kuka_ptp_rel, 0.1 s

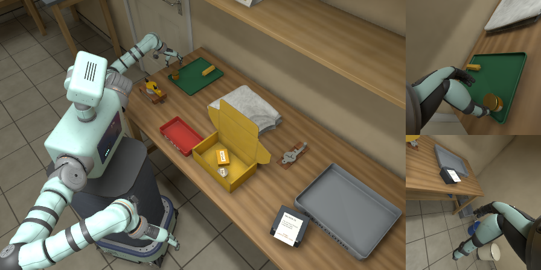R joints 49 104 -23 125 -117 81 -157, 445 -339 285, 0 0 -100, 100 0 0, 81, tips 13 -10 103, 18 89 104, 3 90 105. L joints -37 40 71 99 100 -89 8, 119 699 112, 1 0 -100, -87 -49 0, 61, tips 13 -3 105, 18 -76 105, 3 -76 105. Torso joints 226. Base. Camera 702 -630 1269, -19 59 -78, 96 26 -4

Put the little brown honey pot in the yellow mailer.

R: PTP_REL {A1 0.03, A2 -0.04, A3 -0.01, A4 0.00, A5 -0.04, A6 0.05, A7 -0.01}
L: PTP_REL {A1 0.09, A2 0.07, A3 -0.08, A4 -0.19, A5 -0.07, A6 0.07, A7 -0.12}
L: GRIP(61.3)
